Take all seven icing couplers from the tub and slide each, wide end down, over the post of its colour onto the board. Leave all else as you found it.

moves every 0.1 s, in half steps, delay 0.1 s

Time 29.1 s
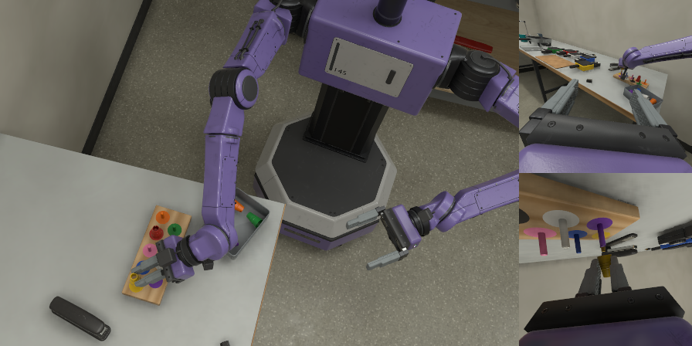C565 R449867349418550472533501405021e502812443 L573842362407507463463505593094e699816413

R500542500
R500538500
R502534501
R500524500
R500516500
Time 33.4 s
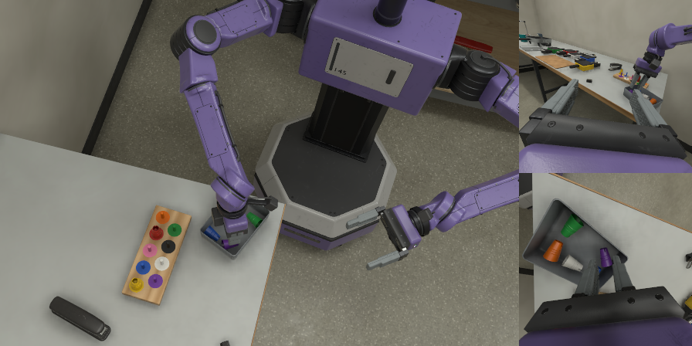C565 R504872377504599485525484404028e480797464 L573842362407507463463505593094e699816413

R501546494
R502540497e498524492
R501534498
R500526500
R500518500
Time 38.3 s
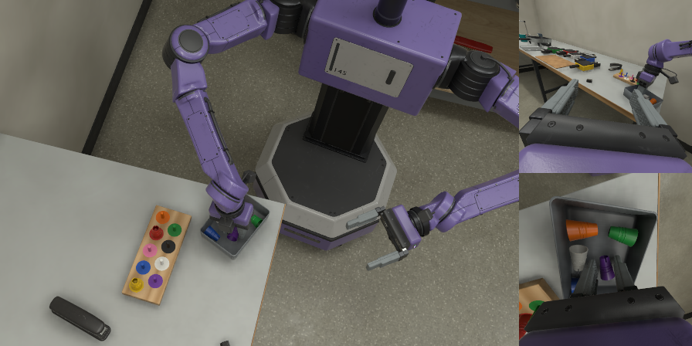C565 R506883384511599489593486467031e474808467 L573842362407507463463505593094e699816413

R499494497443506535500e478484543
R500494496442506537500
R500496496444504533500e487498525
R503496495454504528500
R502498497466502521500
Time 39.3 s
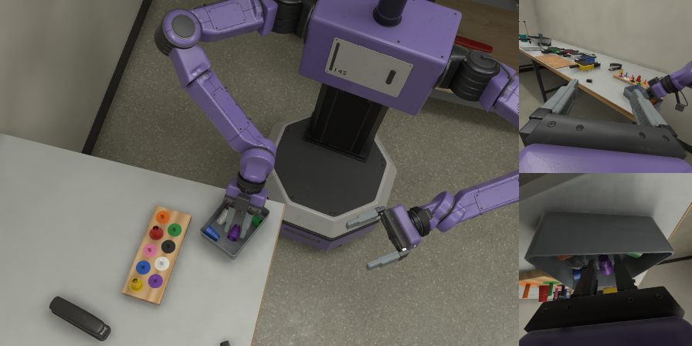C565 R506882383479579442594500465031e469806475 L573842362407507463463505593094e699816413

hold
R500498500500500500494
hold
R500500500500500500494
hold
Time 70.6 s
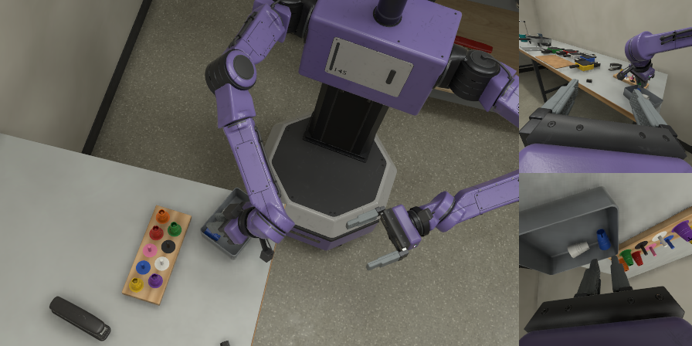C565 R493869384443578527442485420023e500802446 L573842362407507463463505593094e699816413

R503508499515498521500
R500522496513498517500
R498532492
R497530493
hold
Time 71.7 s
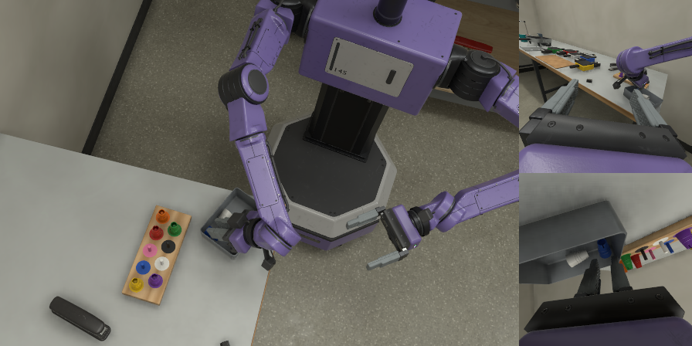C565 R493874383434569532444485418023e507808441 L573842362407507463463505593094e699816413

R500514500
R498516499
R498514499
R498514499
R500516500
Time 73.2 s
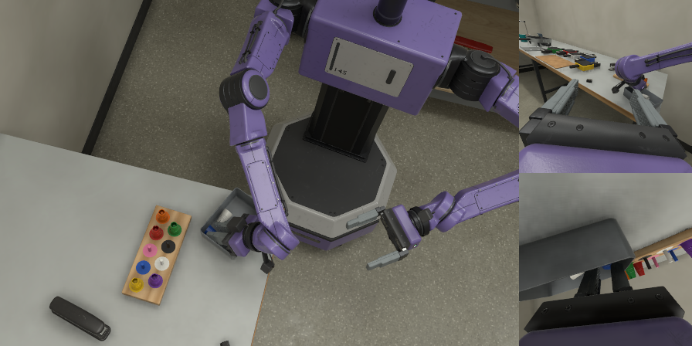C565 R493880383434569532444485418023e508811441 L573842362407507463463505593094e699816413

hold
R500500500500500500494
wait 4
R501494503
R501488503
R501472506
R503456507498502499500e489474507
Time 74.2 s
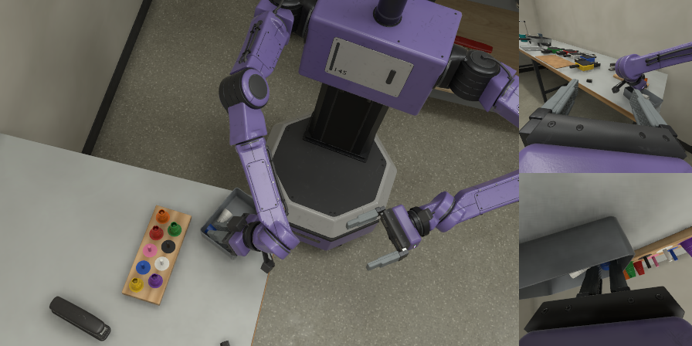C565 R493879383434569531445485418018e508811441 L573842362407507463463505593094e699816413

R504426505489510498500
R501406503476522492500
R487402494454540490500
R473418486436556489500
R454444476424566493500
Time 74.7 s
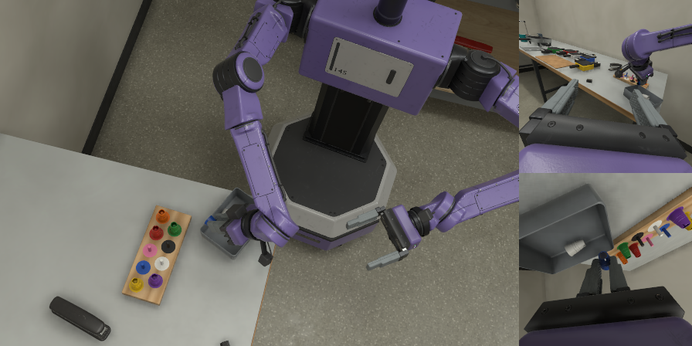C565 R493866383439574530437478426018e504801444 L573842362407507463463505593094e699816413

R441466466419572497500
R431484460416576502500e456482534
R428492457417578505500e460490530
R426496456419580506500e466494524
R425498458421580505500e473494521
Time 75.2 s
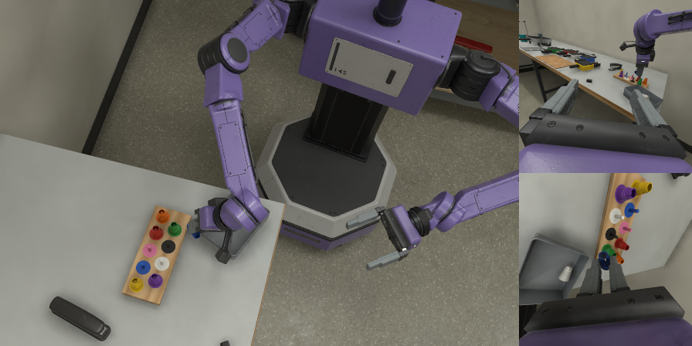C565 R481859376452587510413452491018e496794451 L573842362407507463463505593094e699816413

R426500456420580507500e478494520
R426500456419578506500
R426500456417576509500
R427500459414572513500
R430502461414568517500
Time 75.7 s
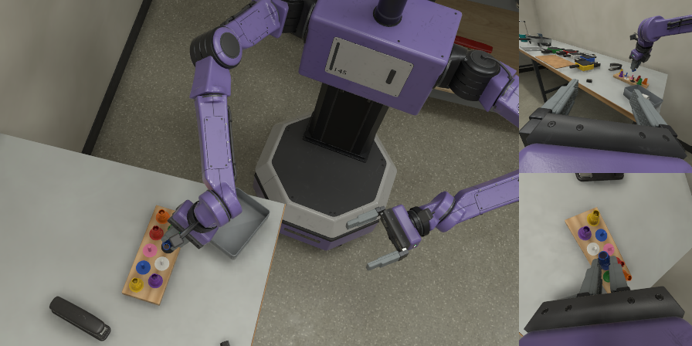C565 R468859368449586492426461554018e492793455 L573842362407507463463505593094e699816413

R434504462418562522500e508498495
R441512466429552524500
R452522470442542525500
R466528479461528521500
R481528488477518514500
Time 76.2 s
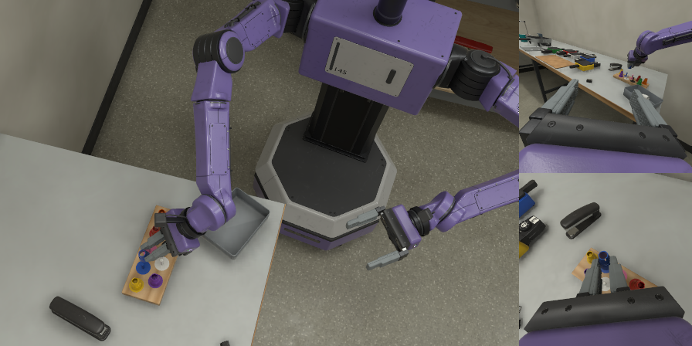C565 R455860361432569476460493591018e493793453 L573842362407507463463505593094e699816413

R492522495
hold
hold
hold
hold
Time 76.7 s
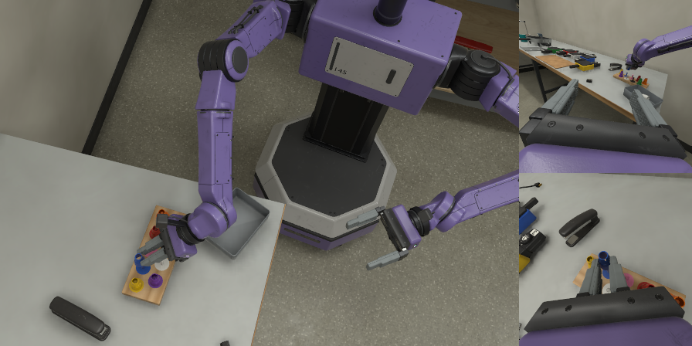C565 R453864360426562475468500595018e496796451 L573842362407507463463505593094e699816413

R502504501
R502508501500502500500
R503518502502506501500
R504526500502510501500
R504534500502510501500
R503540499
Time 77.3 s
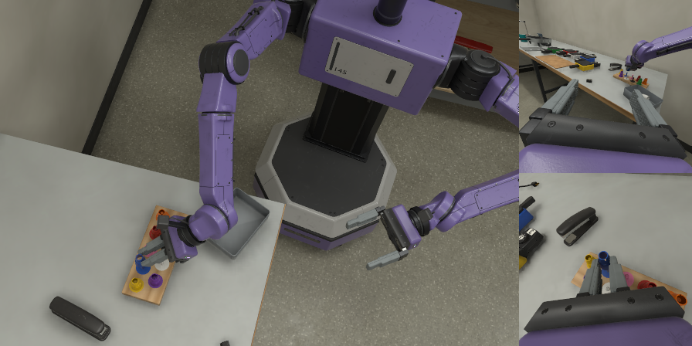C565 R453866360425562477470500595018e497798449 L573842362407507463463505593094e699816413

R502540501
R502540501
R500532500
R500528500
R500518500
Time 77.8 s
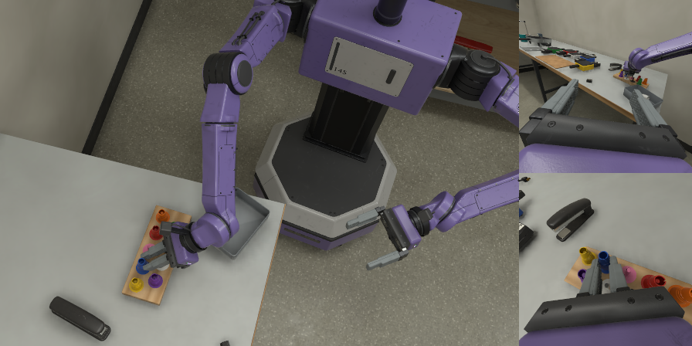C565 R453874360424562479473499596018e499803446 L573842362407507463463505593094e699816413

R500512500
hold
hold
hold
R500500500502500501510
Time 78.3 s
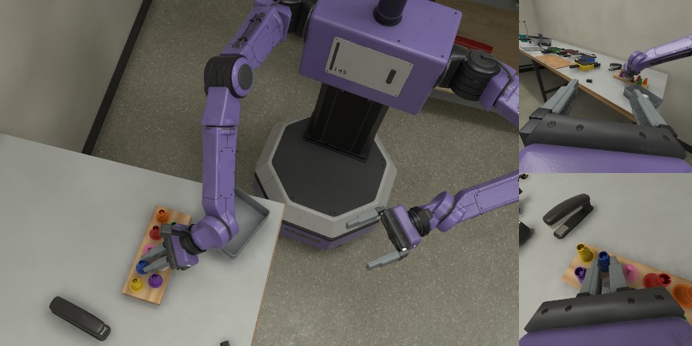C565 R453876360424562479473499596018e499804446 L573842362407507463463505593094e699816413

R500500500502500501507
hold
hold
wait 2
R500490500
R500478500e493490507
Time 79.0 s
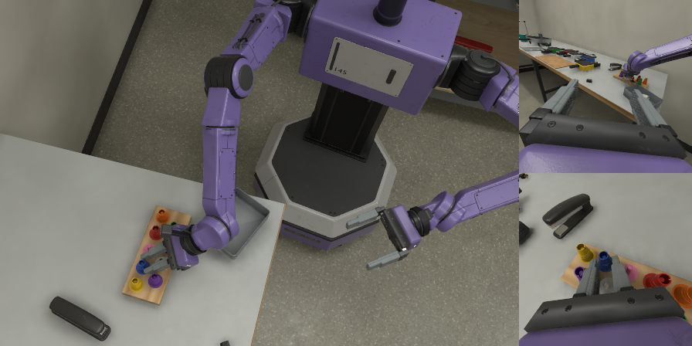C565 R453876360424561480473498596025e499804446 L573842362407507463463505593094e699816413

R499452502e490476513
R504432505501500494500
R530426521508492472500
R560436540517484447500
R591458559526474424500
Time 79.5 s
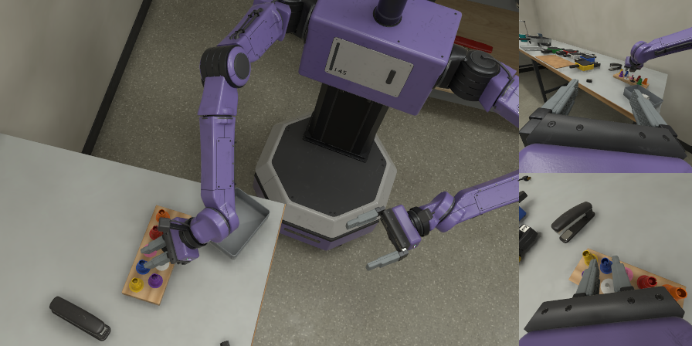C565 R455866361428567480471498596025e497799449 L573842362407507463463505593094e699816413

R610476569535468409503e425474576
R621490575542464401500
R625496575548464400500
R626498578554464402500
R626498578558464402500
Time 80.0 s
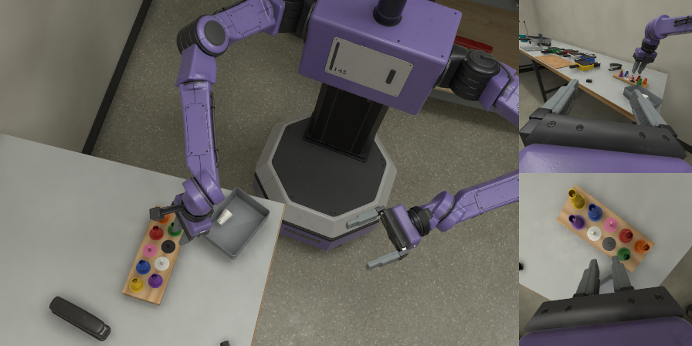C565 R476862375482598492451498587025e484793461 L573842362407507463463505593094e699816413

R624498577562464407500
R617502573563466414500
R600518562556470429500
R577532550546476444500
R550540533532484463500
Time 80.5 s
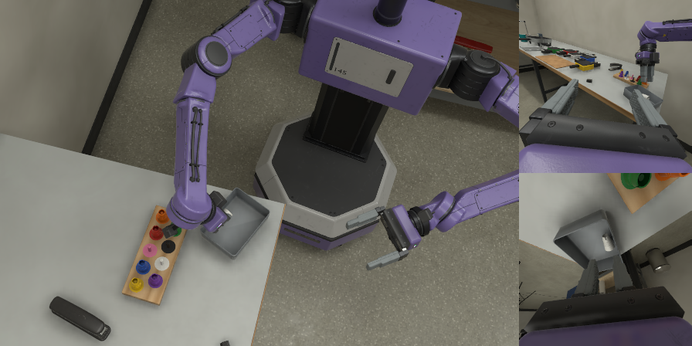C565 R499863389535588533432499573028e486802455 L573842362407507463463505593094e699816413

R528538520
R511526509508496491500
R505514503
hold
hold
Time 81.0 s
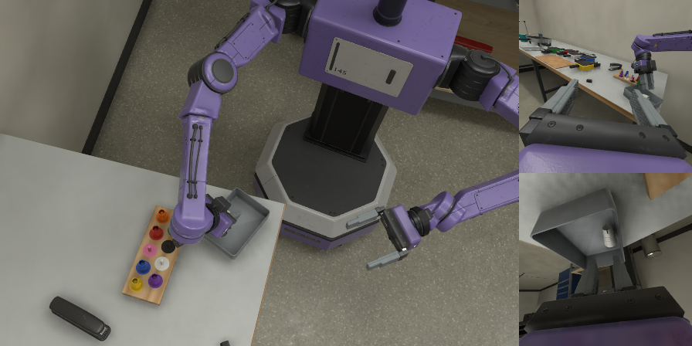C565 R504869392543579544428500569028e490810450 L573842362407507463463505593094e699816413

hold
R499504502500500500472
R499508502
R497518505
R494526506500502500500
R490532513
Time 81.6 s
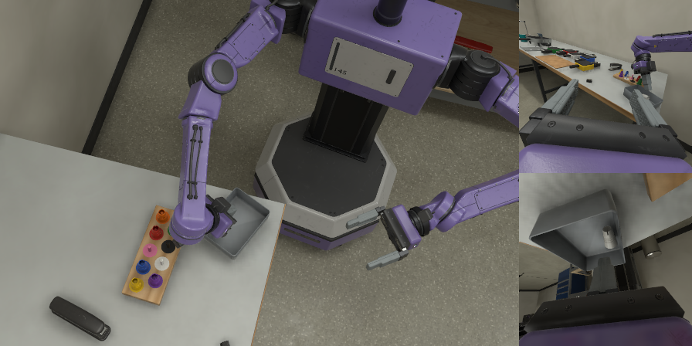C565 R504870392543579544428500569000e490811450 L573842362407507463463505593094e699816413

R485534517502502501500
R486530515
R489526510500502500500
R495520504
R499514502
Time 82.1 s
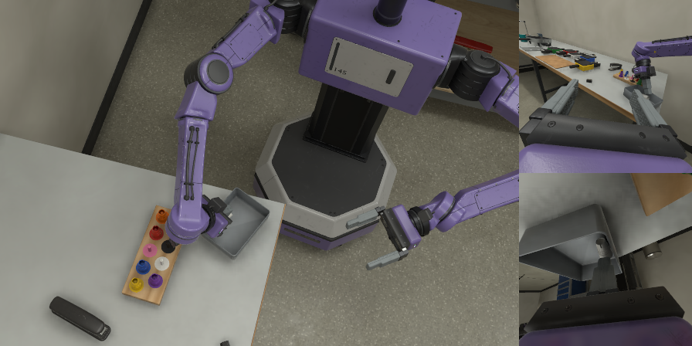C565 R501876395543579544429500570000e488813452 L573842362407507463463505593094e699816413

R505508496
R510508492
R515508488
R517508484
R517508484
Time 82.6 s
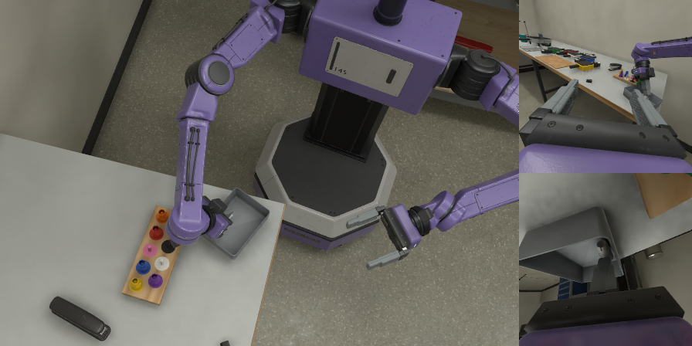C565 R502877394544579543429500571000e488814451 L573842362407507463463505593094e699816413

R517504484
R512494489
R507484493
R501476498
R494476506500500500528
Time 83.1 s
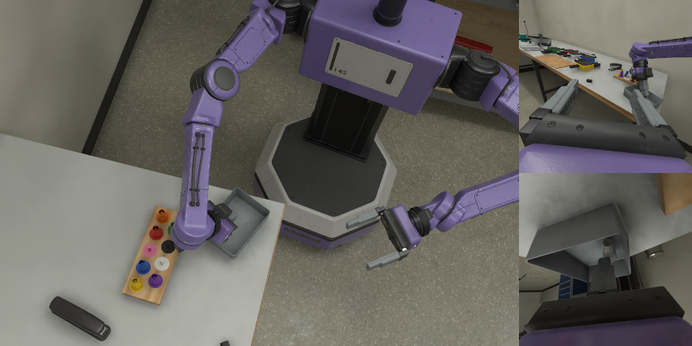C565 R505877391543579544429500571000e491815449 L573842362407507463463505593094e699816413

R487482513e482492514
R485492517
R487498513
R492500509
hold
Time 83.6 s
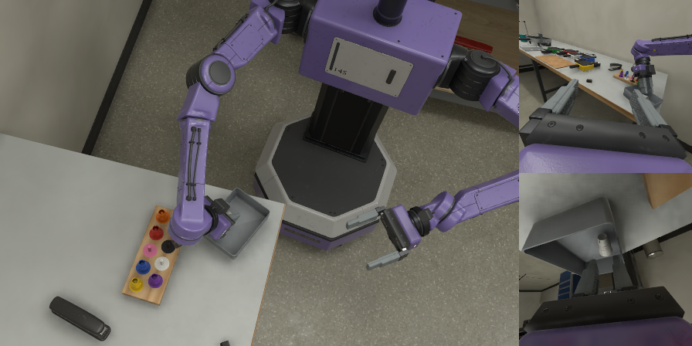C565 R503874393543579544429500571028e489813451 L573842362407507463463505593094e699816413

hold
hold
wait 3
R500496500499496502500
R499490497495490504500
R499486490490482508500
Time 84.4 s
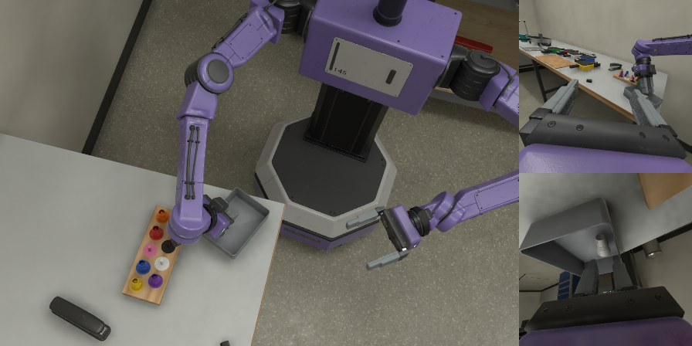C565 R502874394543579544429500570028e488813451 L573842362407507463463505593094e699816413

R499490483486474510500
R496508483486476510500
R494528487490482508500
R493540493
R494544499
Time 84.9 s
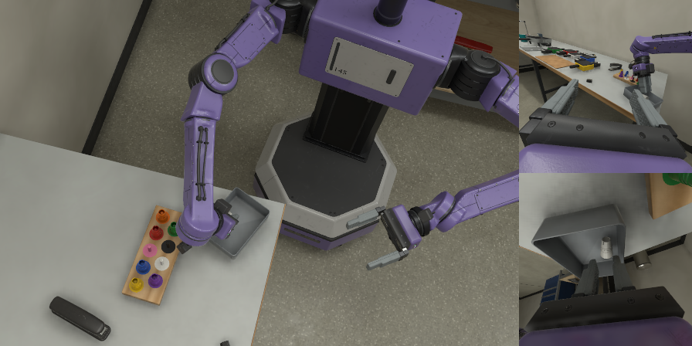C565 R502874391532584543420500560028e490811450 L573842362407507463463505593094e699816413

R494538501
R497534501
R499524502
R500518500
hold
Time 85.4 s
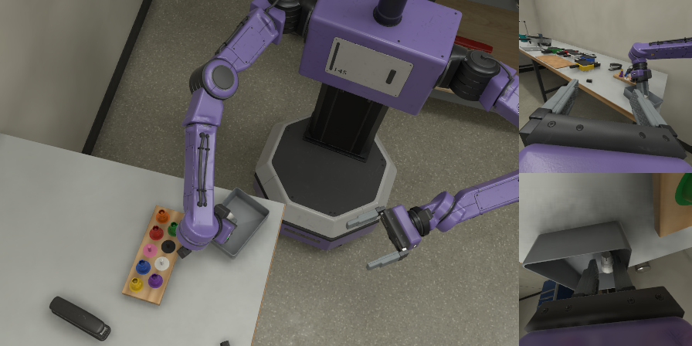C565 R501881391531585543419500559028e491815449 L573842362407507463463505593094e699816413

hold
hold
R500500500500500500494
hold
R500500500500500500494
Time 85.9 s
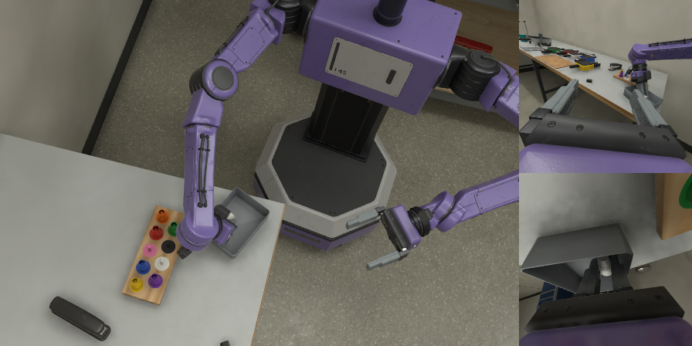C565 R501882391531585543419500559023e491816449 L573842362407507463463505593094e699816413

hold
R500500500500500500494
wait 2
R500494500
R503488499
R504470498
R506450494499502502500
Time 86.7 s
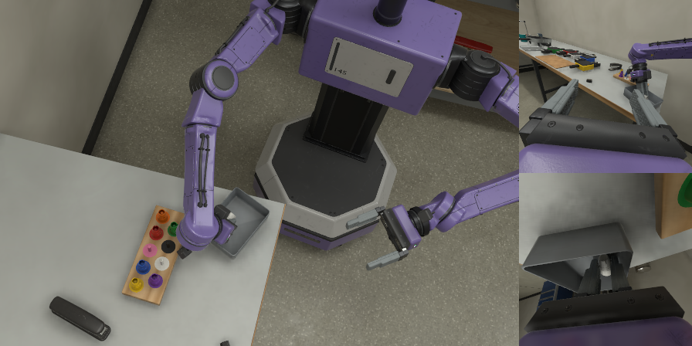C565 R501881391531585543419500559022e491815449 L573842362407507463463505593094e699816413

R504416493488508509500
R496394491476518520500
R475396480457532539500e443400577
R451418465444544557500
R428450448435550570500
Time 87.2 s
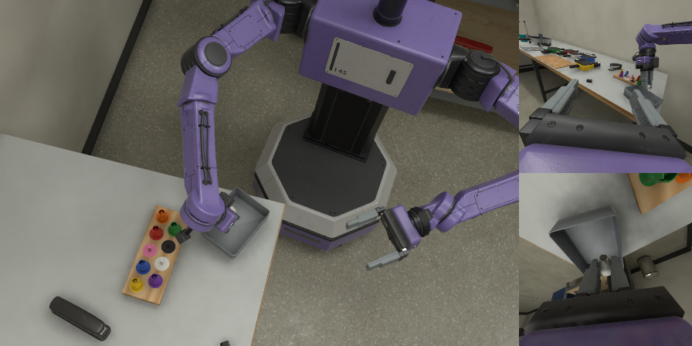C565 R500865389523593528426498567022e486803455 L573842362407507463463505593094e699816413

R416474438434552579500
R410488432439552587500
R408494431446554591500e541450490
R407496433454554596500e572464453
R406498435462554599500e598488422
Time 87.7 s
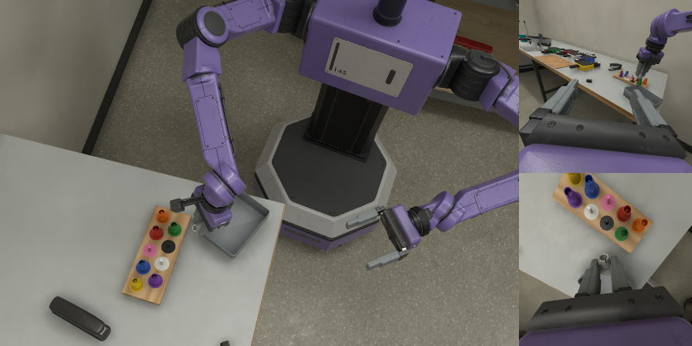C565 R485861378477597491453497588022e484789464 L573842362407507463463505593094e699816413

R406498435470554601500e620522398
R410498437477552601500e629568387
R425506442485544589500e618608394
R442514452490534574500
R466524467494522551500
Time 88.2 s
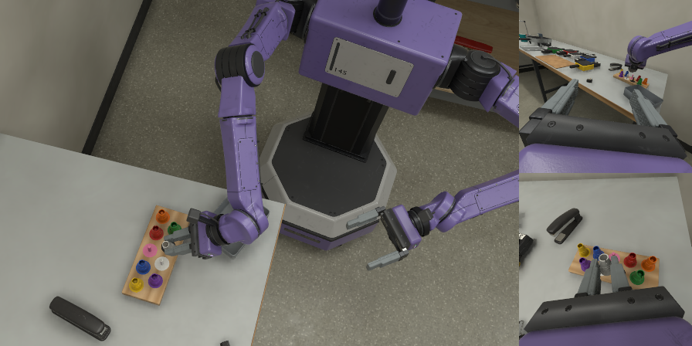C565 R466861365417556496493497600022e505795446 L573842362407507463463505593094e699816413

R483526482497512531500
R495520492
hold
R500506500
hold
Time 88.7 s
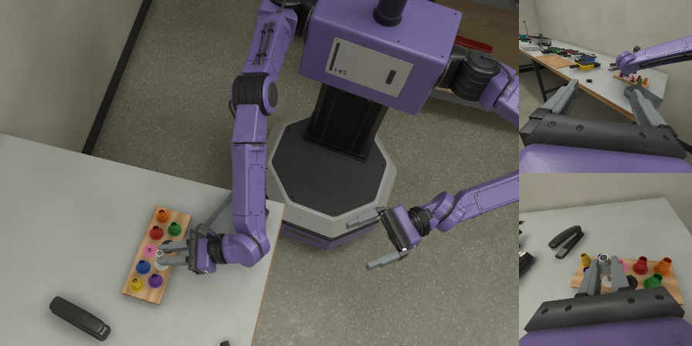C565 R462865362409541501501499600022e514811439 L573842362407507463463505593094e699816413

hold
hold
R502506501
R502512501
R502522501501500498500
R500532500
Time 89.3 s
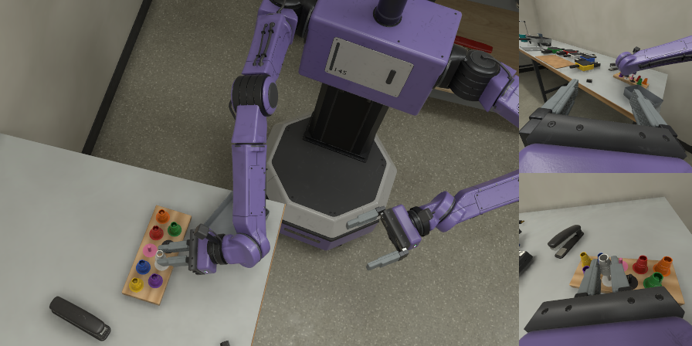C565 R462866362409541501501498600022e514812439 L573842362407507463463505593094e699816413

R500540500
R500542500
R500538500
R500532500
R500524500
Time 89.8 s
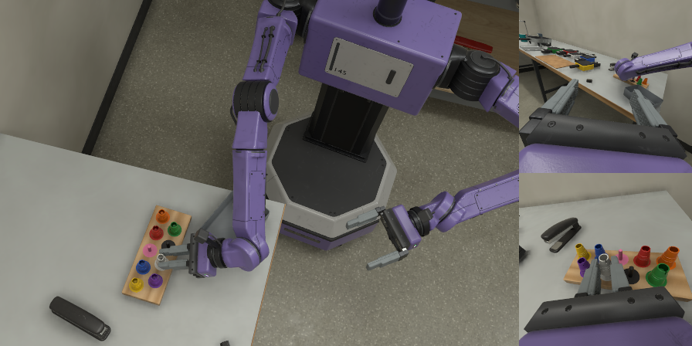C565 R462873362409541502501498600022e515817438 L573842362407507463463505593094e699816413

hold
R500508500
hold
hold
hold
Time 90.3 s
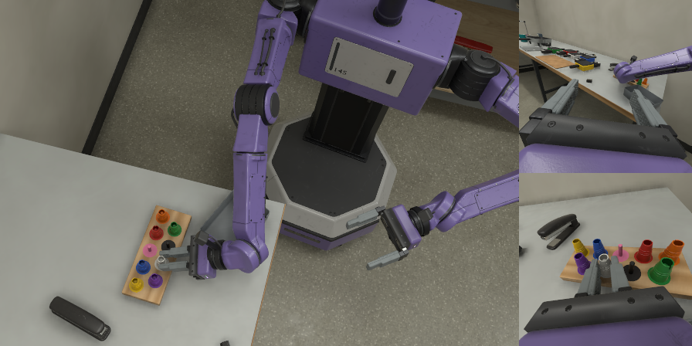C565 R462876362409541501501498600022e515820438 L573842362407507463463505593094e699816413

R500502500503500499510
R500502500503500499507
hold
hold
hold
hold
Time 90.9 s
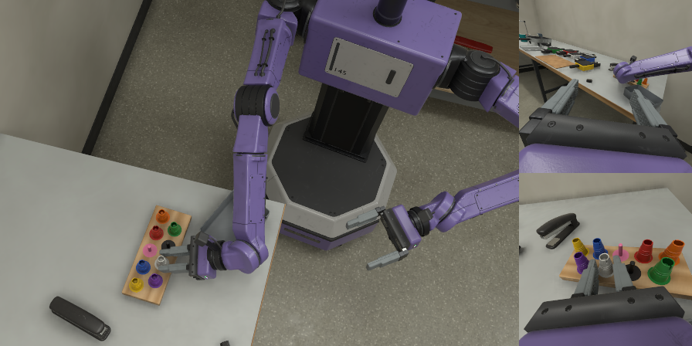C565 R462876362409541502501497600029e516820438 L573842362407507463463505593094e699816413

hold
R500492500
R500480500
R500456500
R501438503498498499500
R511430512500488493500e468394525
R525434527500476486500
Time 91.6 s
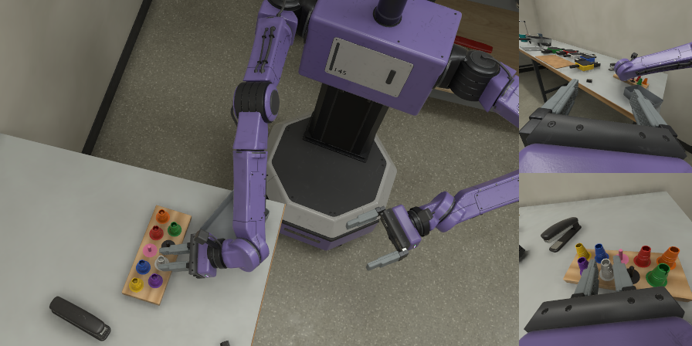C565 R462871362409541502500497600029e515815438 L573842362407507463463505593094e699816413

R543450548501460475500
R562470567504448467500
R581486586509434459500e411354621
R599496602515422453489e392384647
R610500608521414452500e379420660
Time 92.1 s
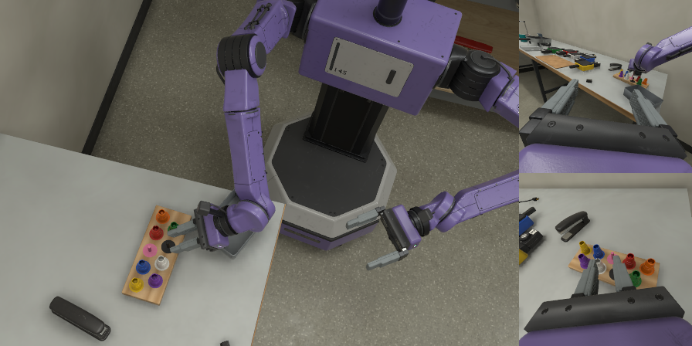C565 R469862369416552483479498598029e504786451 L573842362407507463463505593094e699816413

R612502607524414454500e382456660
R601512596524422461500e401488634
R584522578522436469500e421512601
R557532552517456480500
R534532528512474489500
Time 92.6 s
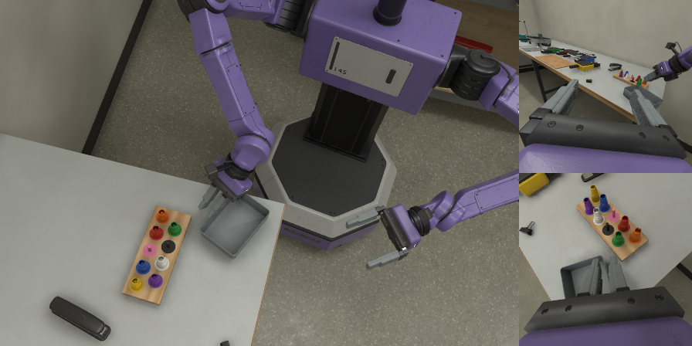C565 R490863390456578455428499569018e483776479 L573842362407507463463505593094e699816413

R516526512506488494500
hold
hold
R499502502
hold
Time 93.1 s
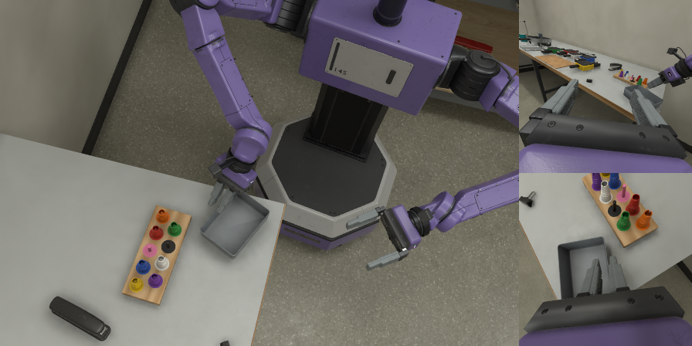C565 R494868394465582454420500561018e479778482 L573842362407507463463505593094e699816413

hold
R500506500
R500512500
R499524502
R499534502
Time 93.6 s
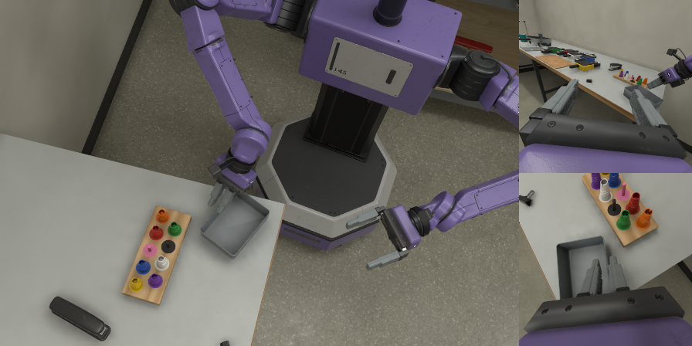C565 R494869394465582454420500561018e479779482 L573842362407507463463505593094e699816413

R499540502
R499538502
R500530500
R500520500
R500510500
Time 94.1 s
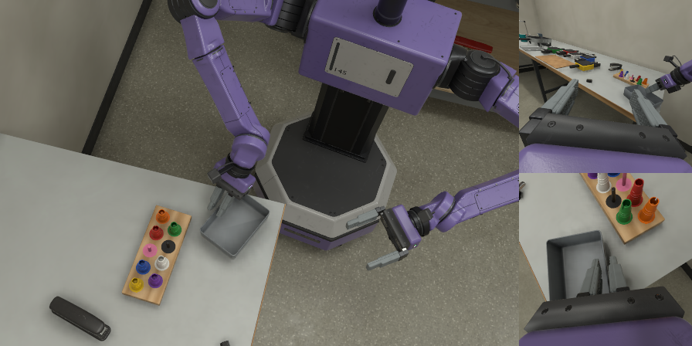C565 R494876394465582455421500561018e479781479 L573842362407507463463505593094e699816413

hold
hold
R500500500500500500494
hold
R500500500
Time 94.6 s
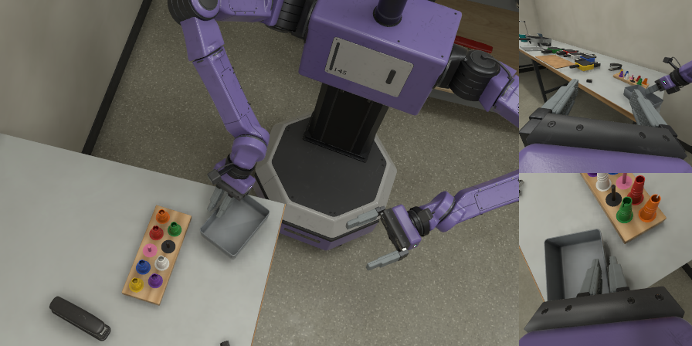C565 R494876394465582454421500561012e479781478 L573842362407507463463505593094e699816413

R500500500500500500496
hold
R500500500500500500497
hold
hold
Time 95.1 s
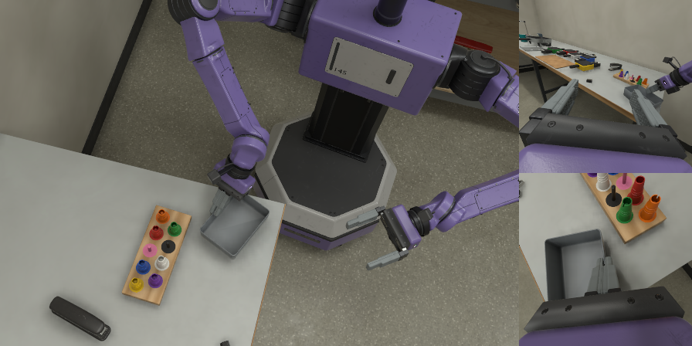C565 R494876394465582454421500561003e479781478 L573842362407507463463505593094e699816413

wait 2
R498500496502500501504
R497500489
R492500474e502508485
R489502460
R483502445
